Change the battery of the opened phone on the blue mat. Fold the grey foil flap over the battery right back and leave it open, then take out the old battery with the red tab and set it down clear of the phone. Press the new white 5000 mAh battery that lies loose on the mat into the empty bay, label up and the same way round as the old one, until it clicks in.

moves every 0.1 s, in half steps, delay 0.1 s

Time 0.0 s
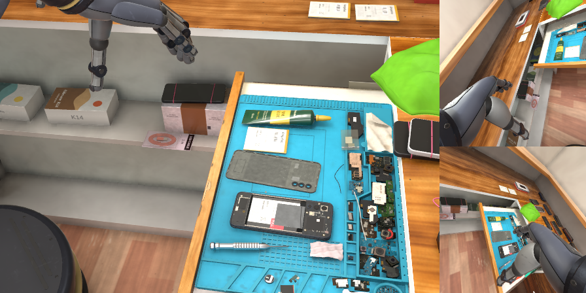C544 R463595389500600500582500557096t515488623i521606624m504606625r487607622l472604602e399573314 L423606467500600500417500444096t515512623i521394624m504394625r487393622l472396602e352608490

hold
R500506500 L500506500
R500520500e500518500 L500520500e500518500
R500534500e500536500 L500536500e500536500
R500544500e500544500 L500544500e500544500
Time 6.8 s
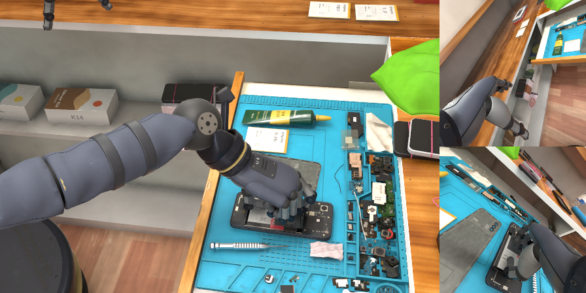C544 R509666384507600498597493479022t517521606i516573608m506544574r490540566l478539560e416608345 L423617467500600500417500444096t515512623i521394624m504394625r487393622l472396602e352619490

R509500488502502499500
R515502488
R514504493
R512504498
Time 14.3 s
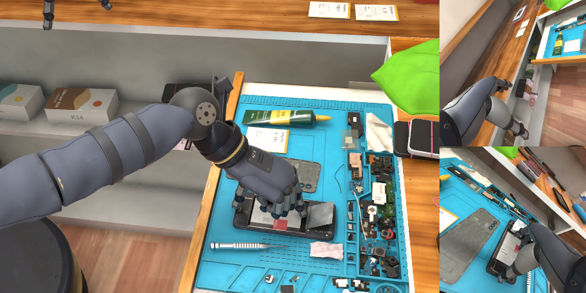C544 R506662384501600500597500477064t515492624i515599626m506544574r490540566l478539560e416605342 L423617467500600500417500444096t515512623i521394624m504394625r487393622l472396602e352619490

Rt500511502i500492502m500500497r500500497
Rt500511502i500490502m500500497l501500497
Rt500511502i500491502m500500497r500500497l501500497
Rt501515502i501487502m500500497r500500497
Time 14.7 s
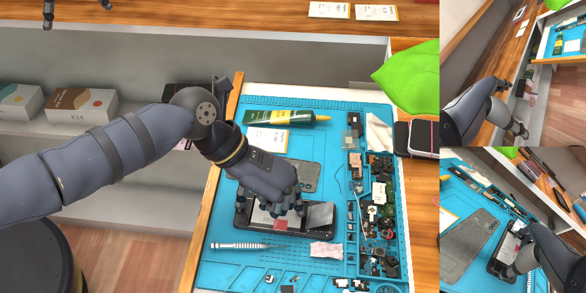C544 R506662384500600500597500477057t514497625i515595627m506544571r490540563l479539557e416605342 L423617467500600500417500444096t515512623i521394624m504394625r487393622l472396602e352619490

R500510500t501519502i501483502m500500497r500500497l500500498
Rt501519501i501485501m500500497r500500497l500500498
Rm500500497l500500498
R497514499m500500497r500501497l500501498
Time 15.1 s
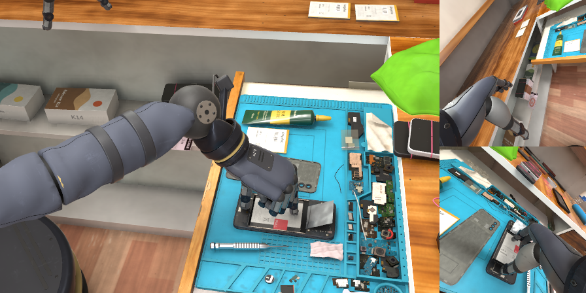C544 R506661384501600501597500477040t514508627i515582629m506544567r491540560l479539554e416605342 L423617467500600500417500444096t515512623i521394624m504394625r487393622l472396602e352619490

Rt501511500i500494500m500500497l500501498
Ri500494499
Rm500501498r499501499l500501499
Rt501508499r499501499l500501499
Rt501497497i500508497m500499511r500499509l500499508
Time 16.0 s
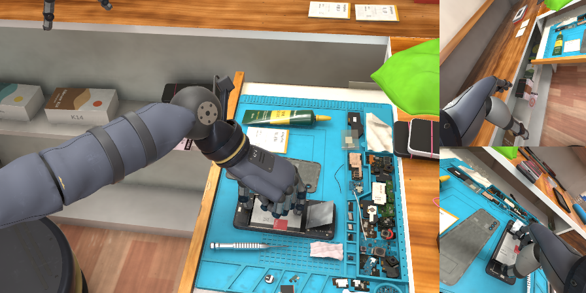C544 R506662384500600501597500477046t515507624i515592624m506543574r490540566l479539559e416605342 L423617467500600500417500444096t515512623i521394624m504394625r487393622l472396602e352619490

Rt500492499i500496501
Rt502496500i500496501
Rt503498500
Rt502500501i500498501
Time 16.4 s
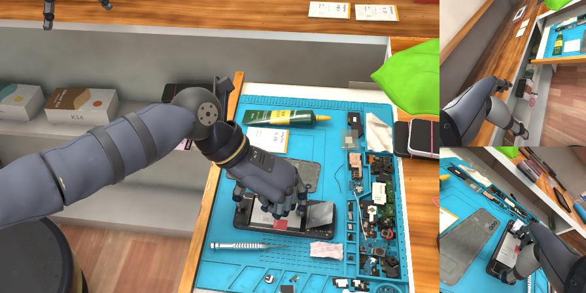C544 R506662384500600501597500477056t516497623i515593625m506544574r490540566l479539560e416605342 L423617467500600500417500444096t515512623i521394624m504394625r487393622l472396602e352619490

Rt500502501
Ri500497501
Rt500503500
Rt500504500
Rt500504500i500496500
R497506499t500505500
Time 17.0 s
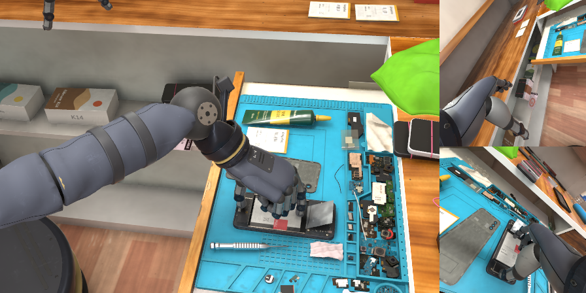C544 R506662384500600501597500477054t516499624i515594625m506544574r490540566l479539560e416605342 L423617467500600500417500444096t515512623i521394624m504394625r487393622l472396602e352619490

R497506499499500498500t500506500i500495500
R497506499499500496500i500494500
R497504499498500494500t499506500i500493501
R499504498498500494500t499506500i500494501
R500506500498500494500i500501500
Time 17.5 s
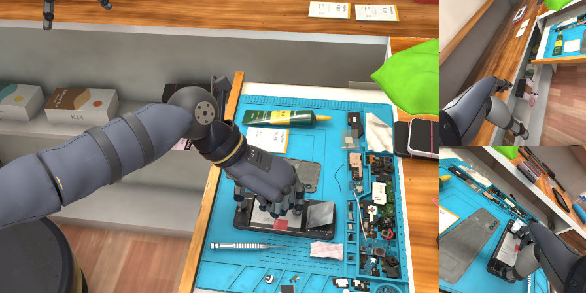C544 R506662384501600500597499477049t516502624i515589625m506544574r490540566l479539560e416606342 L423617467500600500417500444096t515512623i521394624m504394625r487393622l472396602e352619490

Ri500503500
Rt500504501i500504500
Ri500502500
R501508497
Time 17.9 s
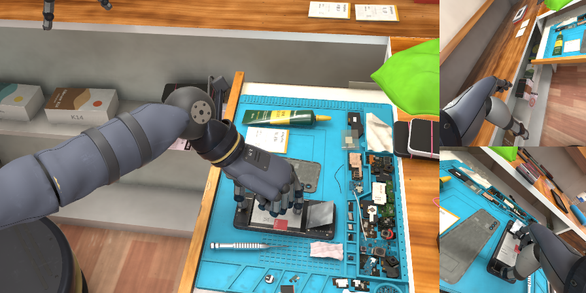C544 R506662384503600500597497477049t514503624i515591626m506544574r490540566l479539560e415606342 L423617467500600500417500444096t515512623i521394624m504394625r487393622l472396602e352619490

R501504497501498502500
R501498497502496506500t501503501i500502500
R504492499t500498501i500505500
R502488499t500497500i500501500
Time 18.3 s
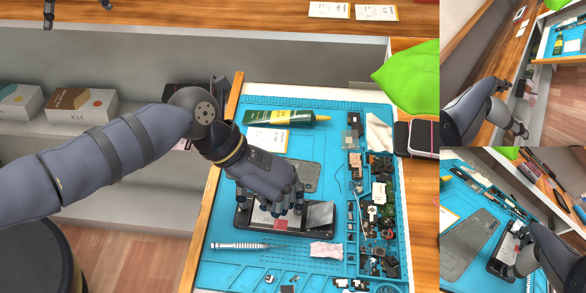C544 R506662384500600501598500479048t515505625i515592626m506544574r490540566l479539560e416605341 L423617467500600500417500444096t515512623i521394624m504394625r487393622l472396602e352619490

R498490501500500500500t500488499i500508499
R498494501t500486498i500510498
R500496500
R502498499
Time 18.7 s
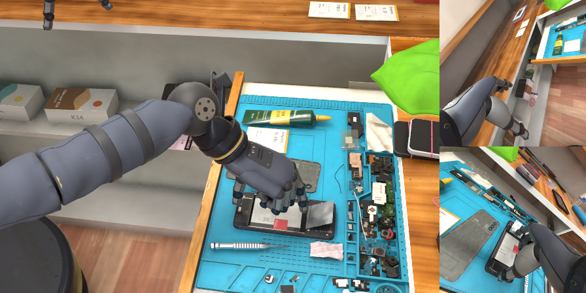C544 R506660384500600501598500479066t515492624i515602624m506544574r490540566l479539560e416604341 L423617467500600500417500444096t515512623i521394624m504394625r487393622l472396602e352619490

hold
Rt500503501i500497501
hold
R500502500
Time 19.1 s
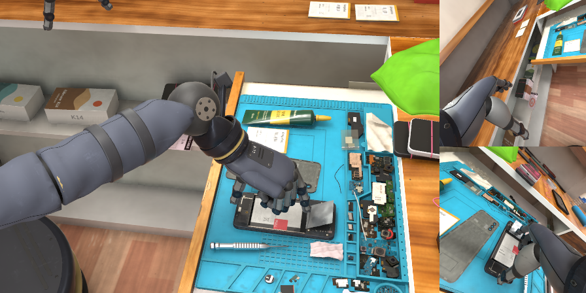C544 R506660384500600501598500479068t515491624i515603624m506544574r490540566l479539560e416604341 L423617467500600500417500444096t515512623i521394624m504394625r487393622l472396602e352619490

hold
R498504501
R498504501
R500506500
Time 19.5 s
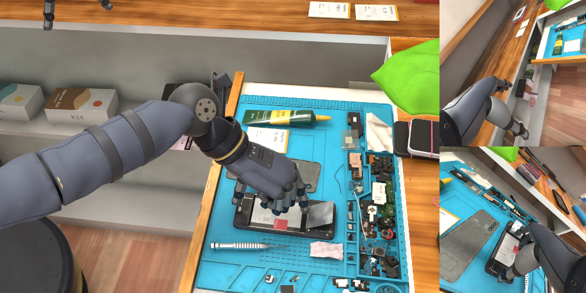C544 R506660384500600501598500479065t515492624i515601625m506544574r490540566l479539560e416605341 L423617467500600500417500444096t515512623i521394624m504394625r487393622l472396602e352619490

R500506500
R500506500
R500506500
R500506500
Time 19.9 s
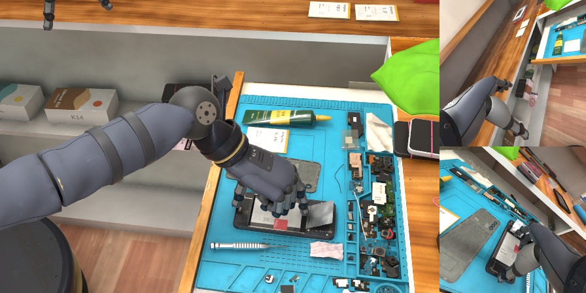C544 R506662384500600501598500479065t515492624i515601625m506544574r490540566l479539560e416605341 L423617467500600500417500444096t515512623i521394624m504394625r487393622l472396602e352619490

R501506502
R498506501
R498508501
R500508500i501499501
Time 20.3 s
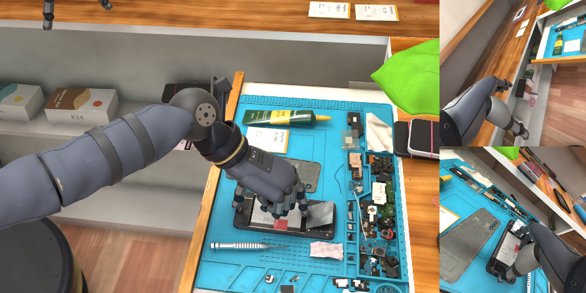C544 R506662384501600501598500479065t515492624i514602625m506544574r490540566l479539560e416605342 L423617467500600500417500444096t515512623i521394624m504394625r487393622l472396602e352619490

R500510500
hold
hold
R498508501499500503500t501503500
R498510501t501506500i501492500
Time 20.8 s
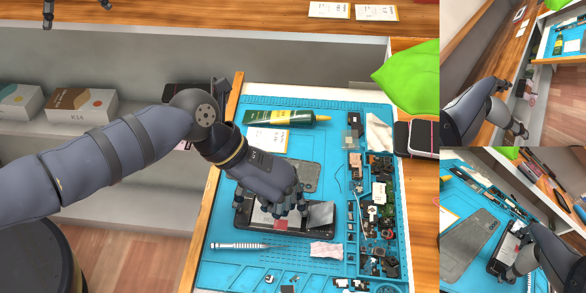C544 R506662384501600501598499479065t515492624i514601625m506544574r490540566l479539560e416605342 L423617467500600500417500444096t515512623i521394624m504394625r487393622l472396602e352619490

Rt500506500i500490500
Rt500507501i500495500
Rt500508501i500496500
Rt501511502i501492501r500500499l500500499
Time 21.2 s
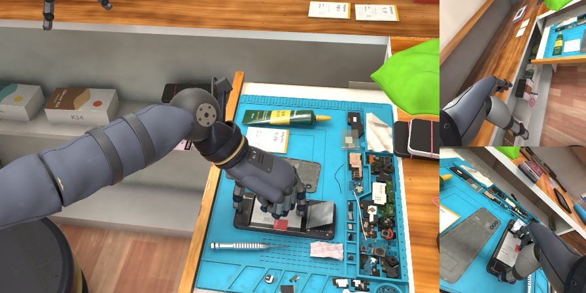C544 R506663384500600500598500479060t514494624i515595625m506544574r490540566l479539560e416606342 L423617467500600500417500444096t515512623i521394624m504394625r487393622l472396602e352619490

Rt501519502i501483501m500500497r500500497l500500497
Rt502527501i502475500l501500497
Rm500500497r500500497
Rm500500497r500500497l501501498
Ri501475500m500500497r500500497l501500498
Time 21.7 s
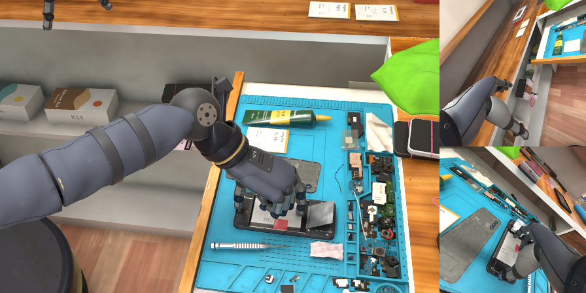C544 R506663384500600500598500479058t515496624i515594625m506544571r490540563l479539557e416606342 L423617467500600500417500444096t515512623i521394624m504394625r487393622l472396602e352619490

Rm500500497r500500497l500500498
Rm500500497r500500497l500500498
Rm500500497l500500498
Rm500500497r500501498l500501498
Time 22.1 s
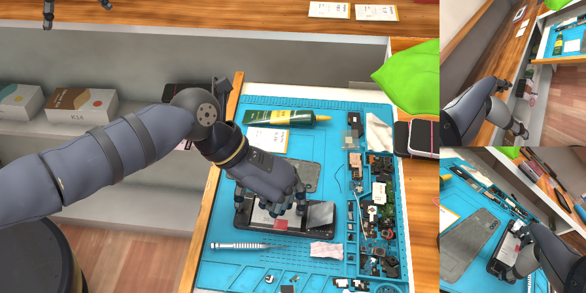C544 R506663384500600500598500479058t515496624i515594625m506544567r491540559l479540554e416606342 L423617467500600500417500444096t515512623i521394624m504394625r487393622l472396602e352619490

Rm500500497r499501498l500501498
Rm500501498
Rr499501499l500501499
Rm500501499l500501499
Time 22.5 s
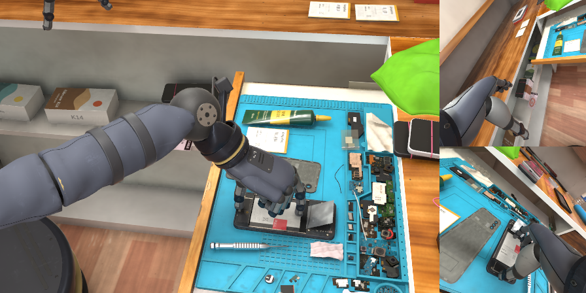C544 R506662384500600500598500479056t515497624i515591626m506545563r490541557l478541551e416605342 L423617467500600500417500444096t515512623i521394624m504394625r487393622l472396602e352619490

Rr500502499
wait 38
R500506500501500504500
R501506502503500508500
Rt501512500i501488500m500499503r500499502l500499501
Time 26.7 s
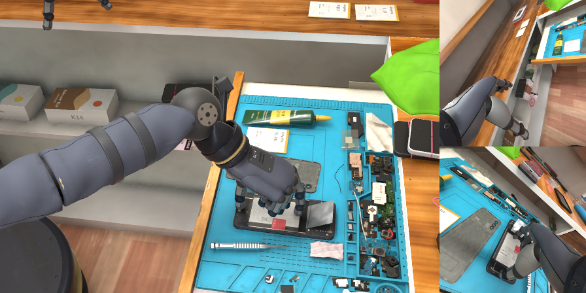C544 R506662384499600501598501479047t515505625i515588626m506545563r490543556l478542551e417605342 L423617467500600500417500444096t515512623i521394624m504394625r487393622l472396602e352619490

R498508501499500503500t500488500i500511501m500498507r500499504l500499503
R502508499t499479500i499521500m500499507r500498508l501497506
R504508499t499478499i499523499m500500506l501498507
Rt500488498i500522497m500500506
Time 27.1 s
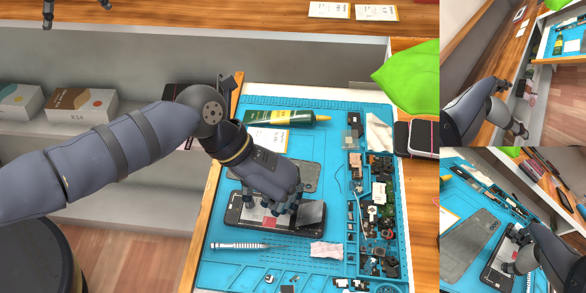C544 R507662384497600501598503479040t516507626i515581627m506543569r490541560l478540554e418605343 L423617467500600500417500444096t515512623i521394624m504394625r487393622l472396602e352619490

R503508497t500496499i500520496m500500504r500500502
R501500497500500500500i500518496r500500502
R499490498499500498500i501514496l500500501
R499484498499500496500
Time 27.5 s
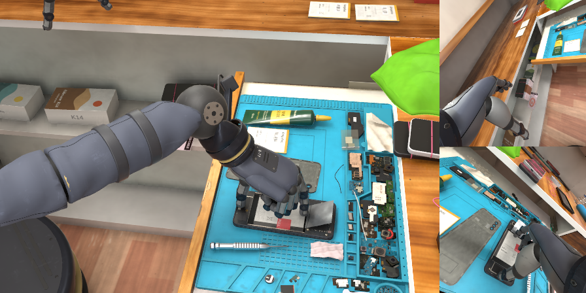C544 R507662384497600501598503479061t515496624i515600625m506543574r490540565l479539559e418605343 L423617467500600500417500444096t515512623i521394624m504394625r487393622l472396602e352619490

R502482499498500494500i500497501
R504488499i499491503
R506494500t500504500i499486503
R508500499t500508500i500487502
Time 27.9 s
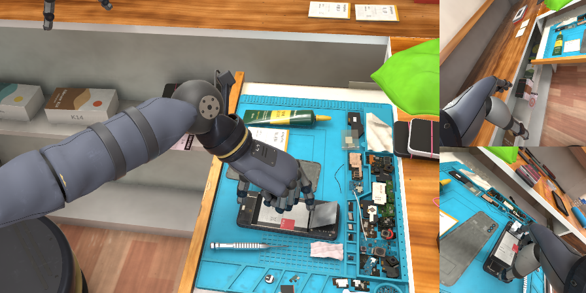C544 R507659384500600500598500479062t515496624i515603624m506543574r490540566l478539560e417604342 L423617467500600500417500444096t515512623i521394624m504394625r487393622l472396602e352619490

R508502499t500506501m500500499r500500499l500500499
R508504497t500502500i500498500m500500501r500499500l501500500
R506504498t500504500i500497500m500500501r500499500
R504504501t500502500i500497500r500500501
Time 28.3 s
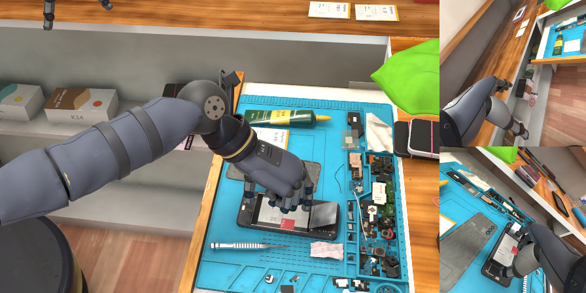C544 R509659383500600500598500479049t515503625i515590626m506543574r490540566l479539559e418604343 L423617467500600500417500444096t515512623i521394624m504394625r487393622l472396602e352619490

R504504501t500503500i500497500
R504504499t500505500i500495500m500500499r500501499l500500499
R502504499t501514500i501487500m500500497r500500497l500500498
Rt500501500i500499500m500500499r500500499l500501500
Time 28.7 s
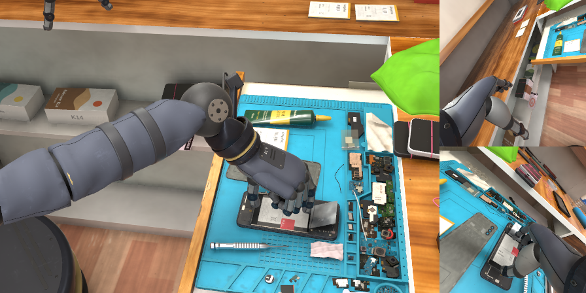C544 R510660383500600500598500479043t515507625i515586626m506543575r490540566l479539560e419605344 L423617467500600500417500444096t515512623i521394624m504394625r487393622l472396602e352619490

Rt500496500i500504500m500500501r500500501l500500501
hold
hold
R504500501500502500500
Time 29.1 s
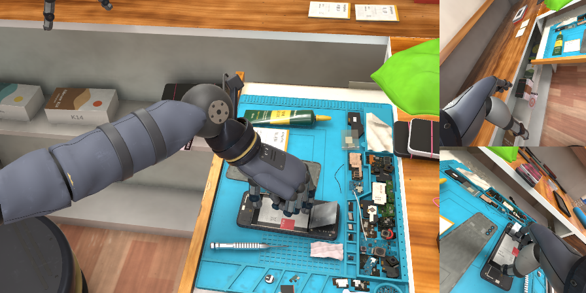C544 R510661383500600500598500479042t515508625i515585626m506543574r490540566l479539560e419605344 L423617467500600500417500444096t515512623i521394624m504394625r487393622l472396602e352619490

R507502502500504500500
R507502502
R506502500500502500500
hold
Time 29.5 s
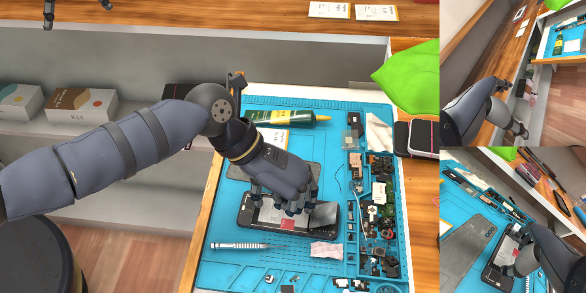C544 R511661383500600500597500477043t515507625i515586626m506544574r490540566l479539560e419605345 L423617467500600500417500444096t515512623i521394624m504394625r487393622l472396602e352619490

hold
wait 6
R500502500
R498504501
R498508501
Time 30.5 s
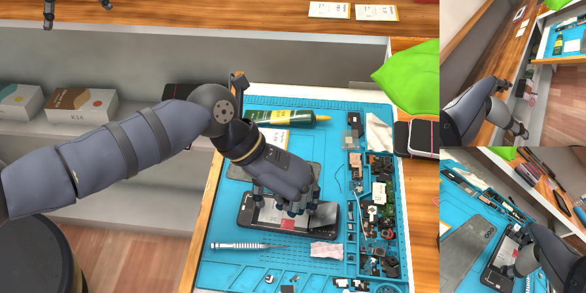C544 R512661383500600500597500477043t515506625i515586626m506544574r490540566l479539560e420605346 L423617467500600500417500444096t515512623i521394624m504394625r487393622l472396602e352619490

R498512501
R500512500i500501500
R500514500
Ri500502499
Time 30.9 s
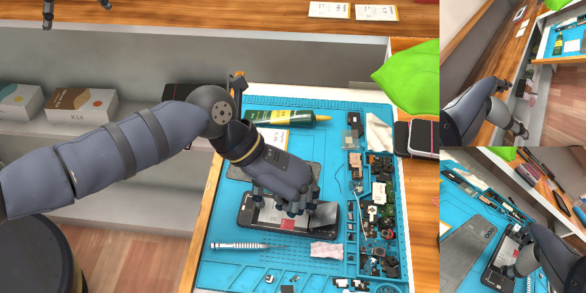C544 R512662384501600500597499477043t515506625i515585626m506544574r490540566l479539560e419606346 L423617467500600500417500444096t515512623i521394624m504394625r487393622l472396602e352619490

hold
R497512499i500503500
Ri500504500
Ri500496501
Rt499509500i500487501
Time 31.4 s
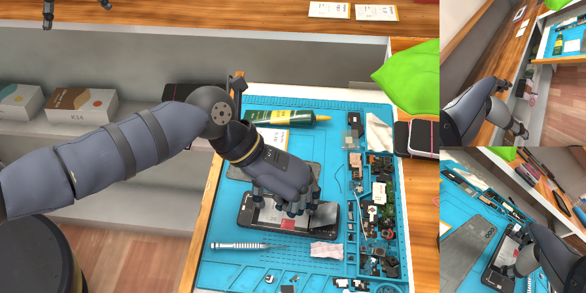C544 R512662384502600500597498477043t515506625i515586625m506544574r490540566l479539560e419606346 L423617467500600500417500444096t515512623i521394624m504394625r487393622l472396602e352619490

hold
Rt500509500i501500500
Rt500499499i501499499
Rt500505500i501493499m500500498r500500499l500500499
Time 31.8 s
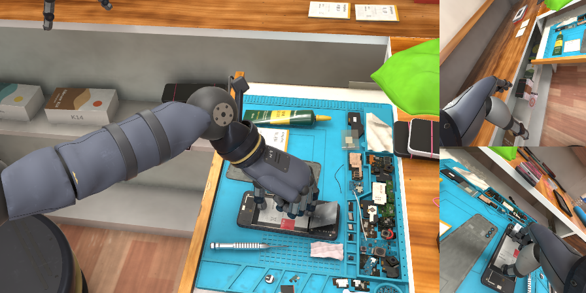C544 R512662383501600500597499477039t515510625i514583626m506544574r490540566l479539560e419606346 L423617467500600500417500444096t515512623i521394624m504394625r487393622l472396602e352619490

Rt500510500i501487499m500500497r500500497l501500497
Rt501513500i502485499m500500497
Rt501513499m500500497r500500497l501501497
Rm500500497r500500497l501500497
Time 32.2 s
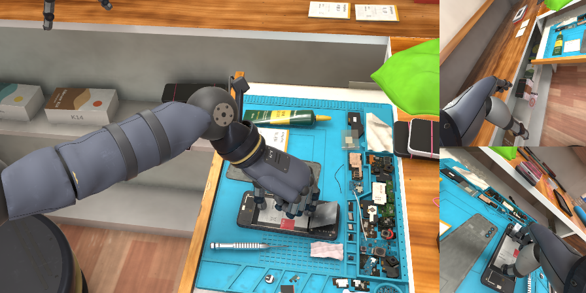C544 R512662383500600500597500477039t515509625i515583625m506544571r490540563l479539557e419606346 L423617467500600500417500444096t515512623i521394624m504394625r487393622l472396602e352619490

Rm500500497r500500497
Rm500500497r500500497l500500498
hold
Rm500500497r500501497l500501498
R496506501
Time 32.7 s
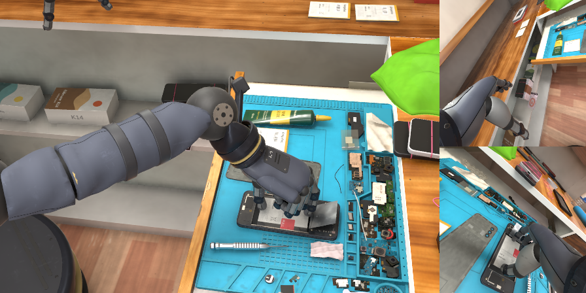C544 R512662383501600500597499477039t516509625i515583626m506544567r490540559l479539554e419606346 L423617467500600500417500444096t515512623i521394624m504394625r487393622l472396602e352619490

R496504501m500500497l500501498
R496502501
R496498501m500501498r499501499l500501499
R498494501
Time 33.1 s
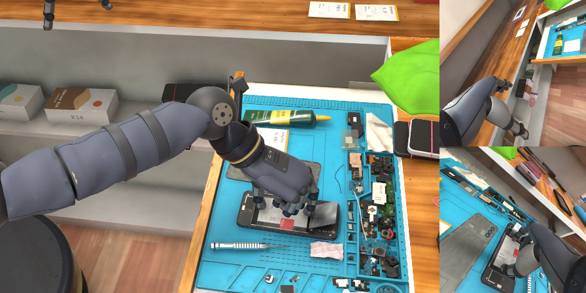C544 R512662383500600500597500477039t516509625i516583626m506544564r491541557l479541552e419606346 L423617467500600500417500444096t515512623i521394624m504394625r487393622l472396602e352619490

R500490500
R500484500r500502499
R501476502
R501468502e507484491
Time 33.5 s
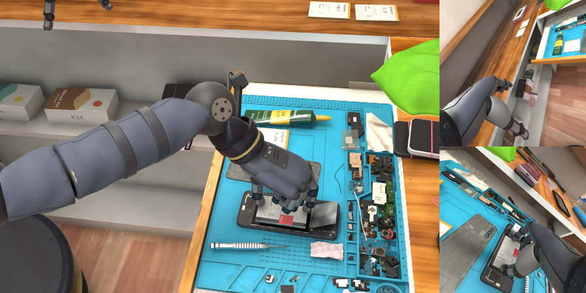C544 R511660384500600500597500477040t516509625i516582626m506545563r490543556l478541551e419605345 L423617467500600500417500444096t515512623i521394624m504394625r487393622l472396602e352619490

R505460507
R518466532
R531480559
R541494581500502500500
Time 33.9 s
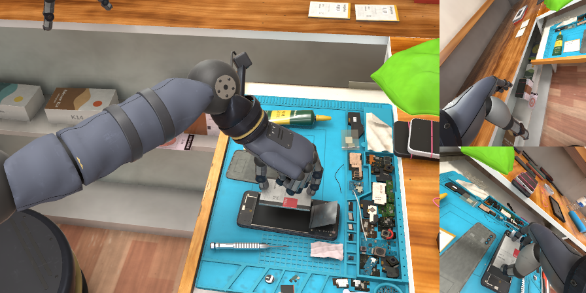C544 R514653388500600500597500477040t516509625i516582626m506545563r490543556l478541551e422603346 L423617467500600500417500444096t515512623i521394624m504394625r487393622l472396602e352619490

R545500590
R546502594
R545502592
R541512585
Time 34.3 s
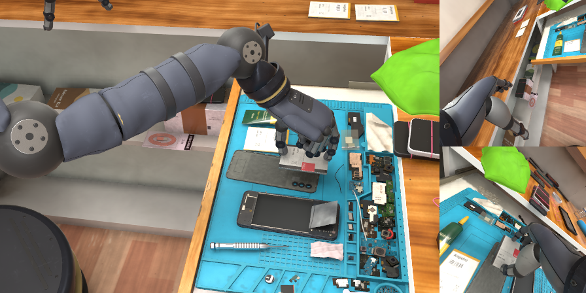C544 R524653407500600500597500476040t516509625i516582626m506545563r490543556l478541551e431604366 L423617467500600500417500444096t515512623i521394624m504394625r487393622l472396602e352619490

R537522574
R524530551
R513534530
R507532513
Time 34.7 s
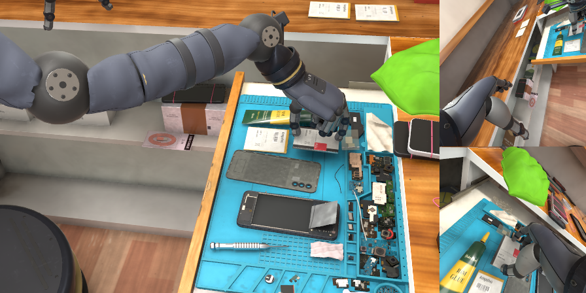C544 R530658421500600500597500476040t516509625i516582626m506545563r490543556l478541551e436600386 L423617467500600500417500444096t515512623i521394624m504394625r487393622l472396602e352619490

R503524508
R501518504
R501512502
hold
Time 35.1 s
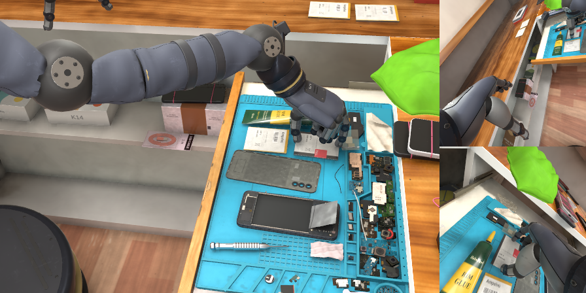C544 R531663422500600500597500476040t516509625i516582626m506545563r490543556l478541551e437599391 L423617467500600500417500444096t515512623i521394624m504394625r487393622l472396602e352619490

R500504500
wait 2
Rl500501500
Rt500510500i500490499m500500502r500499502l500500501
Rt500503500i500499500m500500506r500496504l501498505
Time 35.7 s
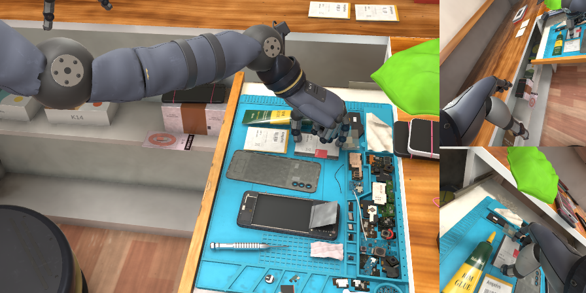C544 R531663422501600500597499476040t516508625i516582626m506545563r490543556l478542551e437598391 L423617467500600500417500444096t515512623i521394624m504394625r487393622l472396602e352619490

Rt499498500i499505500m500499510r500498508l501498504
Rt500497500i500507500m500499508r500499505l501498506
Ri500508500m500500505r500500503l500499504
Rt500497500m500500502r500500502l500500503
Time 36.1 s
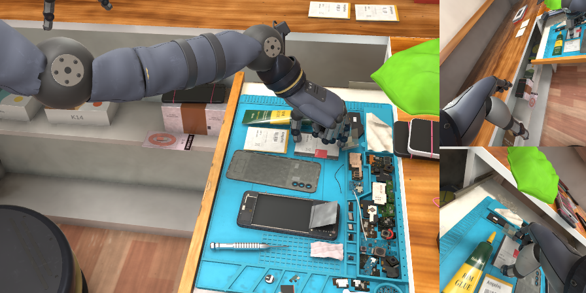C544 R531663423501600500597500476043t515507625i515586626m506543573r490540563l479539557e437598392 L423617467500600500417500444096t515512623i521394624m504394625r487393622l472396602e352619490

Rt500497500r500500502
Rt500497499i500503499r500500502l500500501
R499498498
R499492498
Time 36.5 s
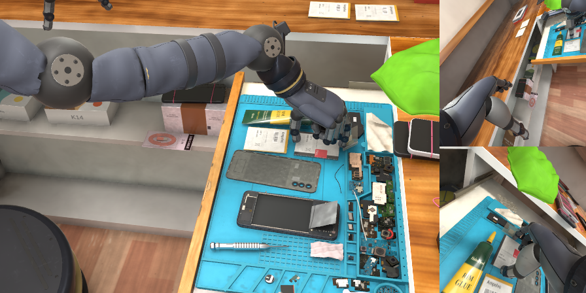C544 R531663423500600500597500476045t515506624i515588625m506544574r490540565l479539559e437598392 L423617467500600500417500444096t515512623i521394624m504394625r487393622l472396602e352619490

R499482498
R496474501
R477480506500498500500t500500501i500499501
R452490513t500503501i500497501
